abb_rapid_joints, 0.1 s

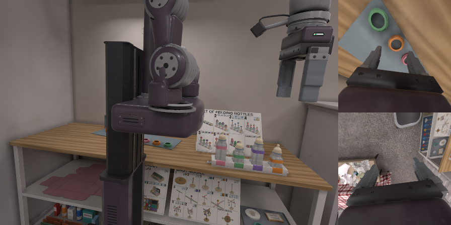R joints 12 -10 22 114 0 54 -12, 328 -246 441, 0 0 -100, 0 100 0, 94. L joints 120 52 36 73 1 19 -1, -144 537 88, 1 -1 -100, -87 -50 0, 70. Torso joints 865. Base. Camera 132 -676 455, -16 97 -17, 98 17 5
T_ROB_R: MoveAbsJ [12.4,-10.3,21.7,114.4,0.1,54.4,-12.4], vmax, fine, tool0;
T_ROB_R: g_MoveTo 94.0;
T_ROB_L: MoveAbsJ [120.5,51.8,36.5,72.9,0.6,19.5,-1.2], vmax, fine, tool0;
T_ROB_L: g_MoveTo 70.2;
Set_torso [865.4];
Set_base [0.0,0.0,0.0];

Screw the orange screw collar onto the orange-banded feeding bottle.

T_ROB_R: MoveAbsJ [12.4,-10.3,21.7,114.4,0.0,54.3,-12.4], vmax, fine, tool0;
T_ROB_L: MoveAbsJ [120.6,54.1,36.5,71.2,0.0,18.3,-0.5], vmax, fine, tool0;
Set_base [0.1,0.0,0.0];
